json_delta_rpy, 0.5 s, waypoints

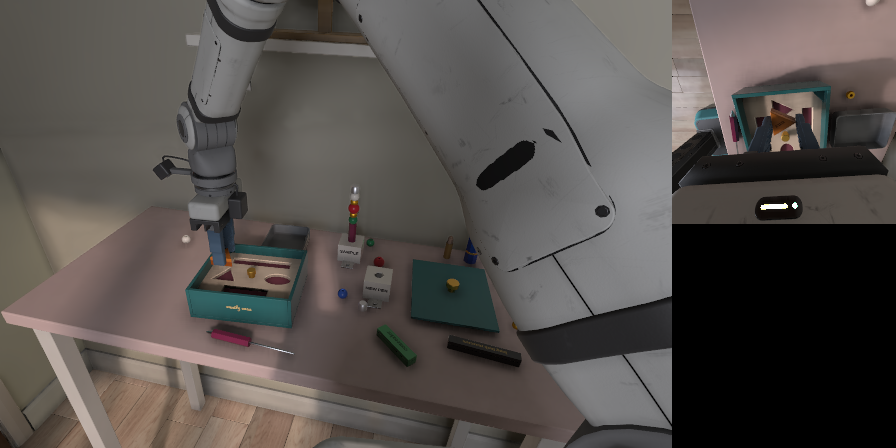R 500 397 90, 0 0 -100, 100 -4 0, 32. Base. Camera -28 170 468, 86 5 -50, 8 -100 4

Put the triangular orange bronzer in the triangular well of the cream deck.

{"arm": {"position": {"x": 0.3, "y": 0.1, "z": -32.2}, "grip": 0.27}, "base": {"forward": -0.2, "left": 0.0, "turn_left": 0.0}}
